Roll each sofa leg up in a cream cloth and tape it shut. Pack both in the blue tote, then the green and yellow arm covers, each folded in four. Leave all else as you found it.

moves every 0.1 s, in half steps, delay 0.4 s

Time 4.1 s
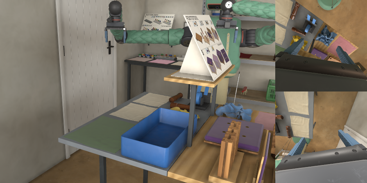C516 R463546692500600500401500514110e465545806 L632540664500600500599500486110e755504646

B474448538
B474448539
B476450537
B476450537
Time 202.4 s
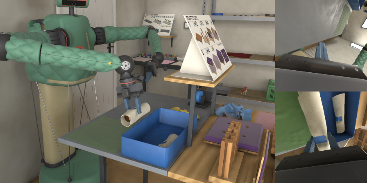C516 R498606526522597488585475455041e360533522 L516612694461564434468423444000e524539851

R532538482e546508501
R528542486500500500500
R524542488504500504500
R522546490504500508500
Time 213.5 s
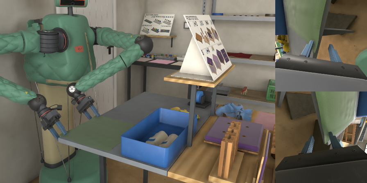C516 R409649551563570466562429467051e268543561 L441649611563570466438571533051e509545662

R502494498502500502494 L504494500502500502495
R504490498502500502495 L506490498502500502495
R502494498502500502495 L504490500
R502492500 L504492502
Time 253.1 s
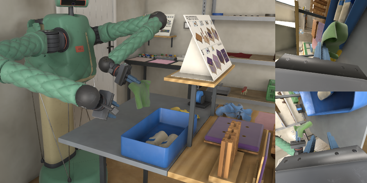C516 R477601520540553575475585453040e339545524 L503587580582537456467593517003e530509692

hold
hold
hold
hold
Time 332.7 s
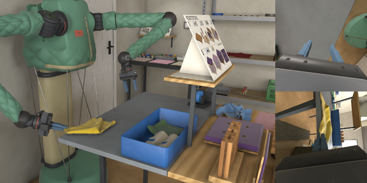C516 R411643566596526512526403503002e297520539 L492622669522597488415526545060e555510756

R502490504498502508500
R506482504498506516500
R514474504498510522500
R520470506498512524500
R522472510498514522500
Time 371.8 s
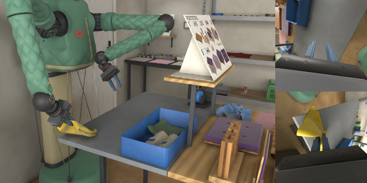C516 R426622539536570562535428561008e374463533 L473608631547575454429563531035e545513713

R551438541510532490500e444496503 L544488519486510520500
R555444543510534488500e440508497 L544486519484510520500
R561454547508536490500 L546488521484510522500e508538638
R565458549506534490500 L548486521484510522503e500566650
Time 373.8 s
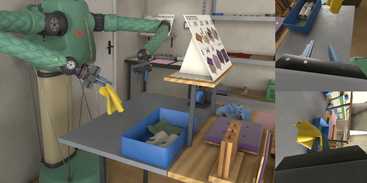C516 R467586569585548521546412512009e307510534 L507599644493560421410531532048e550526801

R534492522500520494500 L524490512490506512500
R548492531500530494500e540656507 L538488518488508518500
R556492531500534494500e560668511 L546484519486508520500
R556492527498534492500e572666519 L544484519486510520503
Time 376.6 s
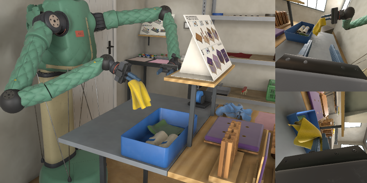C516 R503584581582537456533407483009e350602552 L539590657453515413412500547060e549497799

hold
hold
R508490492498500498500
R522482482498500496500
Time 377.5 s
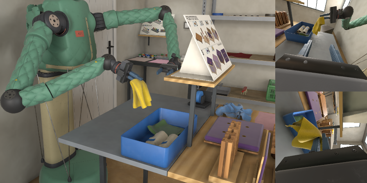C516 R506582578582535456531406484009e352601552 L539590657453515413412500547060e549497799

R569512461494500492500
R569524461496500490500
R569534461496500492500
R566542463
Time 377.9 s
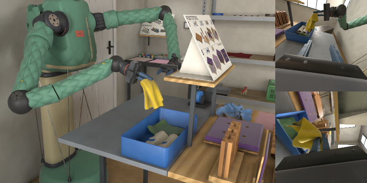C516 R520580570584529454526404486009e360603552 L539590657453515413412500547060e549497799

R564548465498500498500
R556548469500500500500
R550546471502500502500
R542538477504500504500
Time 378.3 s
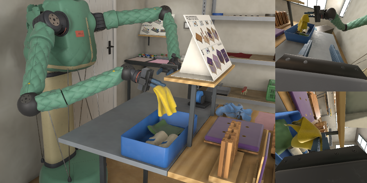C516 R536587561586523454520403490009e369607556 L539590657453515413412500547060e549497799

R536532480504500508500
R526524486504500508500
R518516488504500508500
R506508494
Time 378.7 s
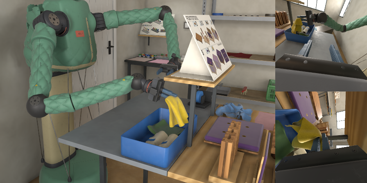C516 R548597554585524454521403489009e378609559 L539590657453515413412500547060e549497799

hold
hold
hold
hold
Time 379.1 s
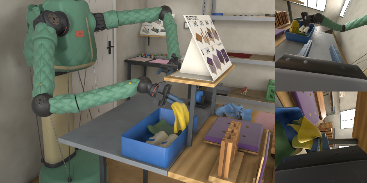C516 R554603551584530454527405486009e384608559 L539590658453515413412500547060e549497799

hold
hold
hold
hold
R500506500504500506500
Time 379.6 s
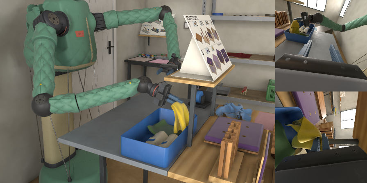C516 R554603551584530455527405486009e384608559 L539590658453515413412500547060e549497799

R498516500508500514500
R494522502512500520500
R488524506514500524500
R482520510514500524500
R478518512514500524500
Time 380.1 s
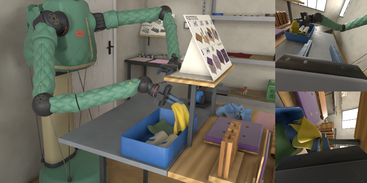C516 R554603551583532455529405485009e385608559 L539590658453515413412500547060e549497799

R476518512514500524500
R476518512514500524500
R474522514514500526500
R474524514514500526500
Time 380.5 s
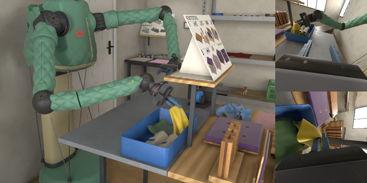C516 R552609552575552459546414476009e387603555 L539590657453515413412500547060e549497799

R474524514514500526500
R476524514514500526500
R484516510510500516500
R494504504504500506500
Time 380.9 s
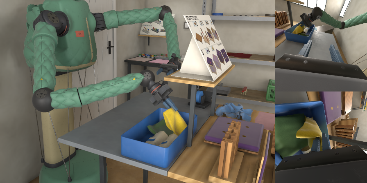C516 R547614555564568465560427468007e388599553 L539590658453515413412500547060e549497799

R496498500
hold
hold
hold
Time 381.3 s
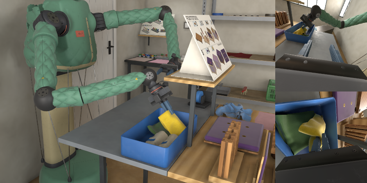C516 R543619557553579471570439463007e391598552 L539590657453515413412500547060e549497799

hold
R488510506506500512500
R478524512514500524500
R474528514516500528500
R474530514516500528500
R476528512516500528500
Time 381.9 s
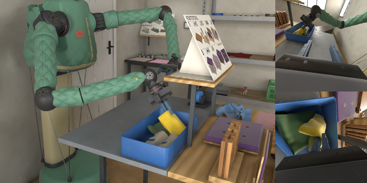C516 R543619557552580471571441462007e391597552 L539590658453515413412500547060e549497799

R476526512516500528500
R478524512514500526500
R480520510512500522500
R484516508510500520500
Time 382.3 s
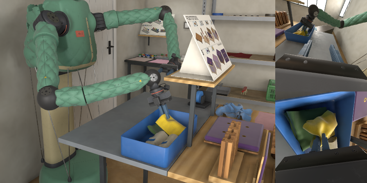C516 R537626560534592481581461457007e394597552 L539590657453515413412500547060e549497799

R488512506508500516500
R494504504506500508500
hold
hold
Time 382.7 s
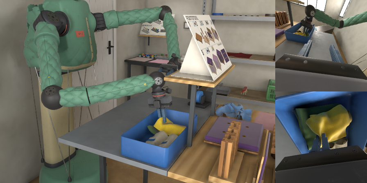C516 R533632562517598491587481454007e399596553 L539590658453515413412500547060e549497799

hold
hold
hold
hold
R494504502502500504500
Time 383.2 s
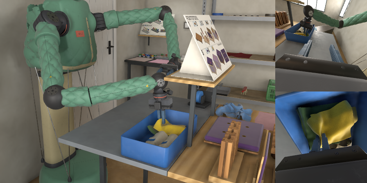C516 R532633562511599494588487453007e401596554 L539590658453515413412500547060e549497799

R490508504504500508500
R490510506504500508500
R492508504502500506500
R494504502
hold
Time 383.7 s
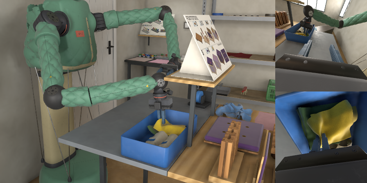C516 R532634563510599494588489453007e401596554 L539590658453515413412500547060e549497799

hold
hold
R494498502500500500506
R490496504500500500515
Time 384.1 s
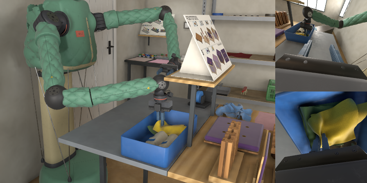C516 R531636563505600496588493453007e402596554 L539590658453515413412500547060e549497799

R490492504
R490488504500502498500
R490482506500500496500
R490474506498500496500
R490466504498500496500
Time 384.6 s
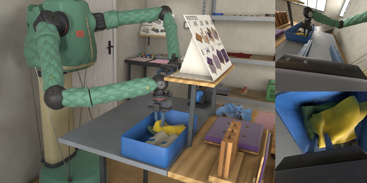C516 R530636564505600496588493453022e402596554 L539590658453515413412500547060e549497799

R490460504498500496500
R492454504496500492500
R494450504494500488503
R492446504492500484500
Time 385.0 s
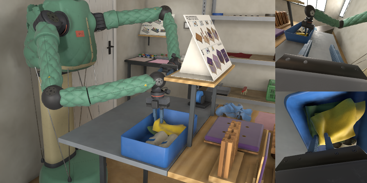C516 R528632565508600495588491453022e399596553 L539590658453515413412500547060e549497799

R492444504490500482506
R488442506488500478500
R484442508486500478504
R480448510488500478500
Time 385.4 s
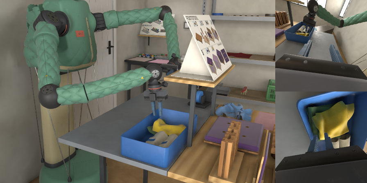C516 R527622566515599492587483453025e397594551 L539590658453515413412500547060e549497799

R478454512490500480503
R482468510492500486500
R486480508494500490500
R492490506
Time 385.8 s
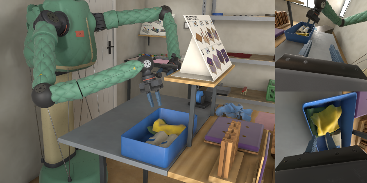C516 R524610567530594483583465456032e390592548 L539590658453515413412500547060e549497799

hold
hold
hold
R510506494500500498495
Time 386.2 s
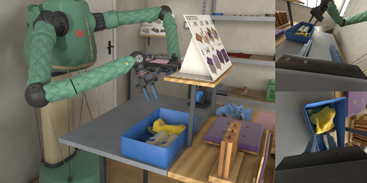C516 R521604569540589478578454458035e384591546 L539590658453515413412500547060e549497799

R526516486498500496487
R542530481496498492500
R554540475494498488482
R562552471494500488500
R562556469496502492500
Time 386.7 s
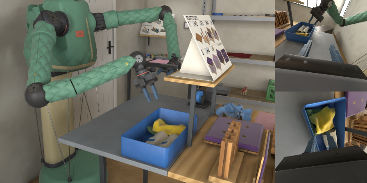C516 R522605568540589478578454458035e383592546 L539590657453515413412500547060e549497799

R560556473498500498500
R552552477502500504500
R542550483506500510500
R532546486508500514500
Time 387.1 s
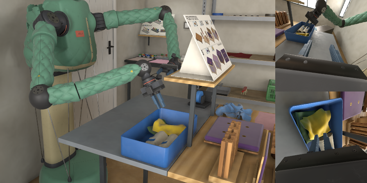C516 R533614563546585475575448460016e388595549 L539590657453515413412500547060e549497799

R520540492508500514500
R508534498508500514500
R500526498508500514500
R498520498506500512500
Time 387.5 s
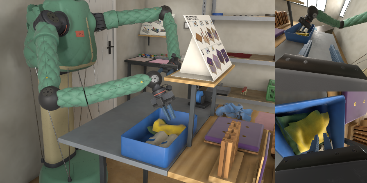C516 R545627558543587477577451459016e397597553 L539590657453515413412500547060e549497799

R498516500504500508500
R498512502502500506500
R496506500
hold
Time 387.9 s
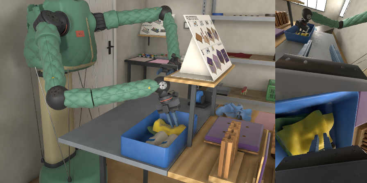C516 R548635556533593482582462456016e404597556 L539590658453515413412500547060e549497799

hold
R498498500
hold
R498496500
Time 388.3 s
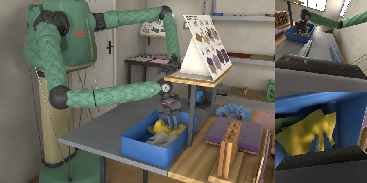C516 R548638557529595484584467456016e406597557 L539590658453515413412500547060e549497800

R498488500500500496500
R496476502498500492503
R490464502494500490500
R482454504494500490503
R472450506
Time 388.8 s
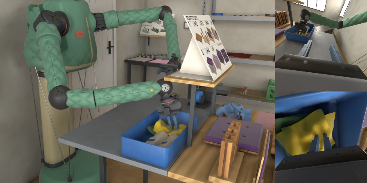C516 R548638557529594484583467456016e406597557 L540590658453515413412500547060e549497799

R462450510500500500505
R454454513506500510500
R448464515510500518503
R448476515512500522500
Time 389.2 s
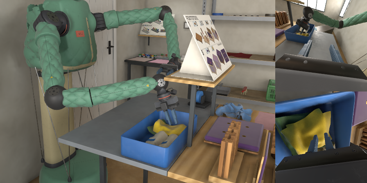C516 R546630557535592481581460457022e402597555 L539590658453515413412500547060e549497800

R450486517516500526500
R458494513516500528500
R470502510514500526500
R482502508508500516500
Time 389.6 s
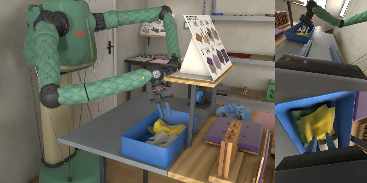C516 R536622560527595485584469455030e398594551 L539590658453515413412500547060e549497799

R492498504504500506500
hold
hold
R500510500500500502506
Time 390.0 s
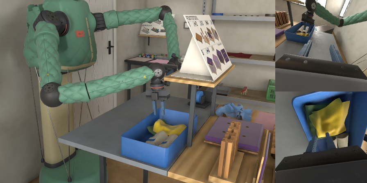C516 R528621563509599495588490453030e399592550 L539590657453515413412500547060e549497799

R504522500502500504500
R504532500502500504500
R502538500502500504500
R500538500502500504500
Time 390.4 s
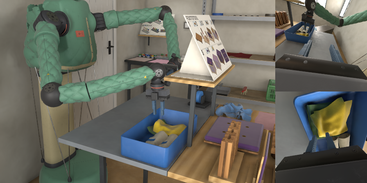C516 R528622563508600496588491453030e400592550 L539590658453515413412500547060e549497799

R498534500502500504500
R498530502502500502500
R498522502502500502500
R498510500
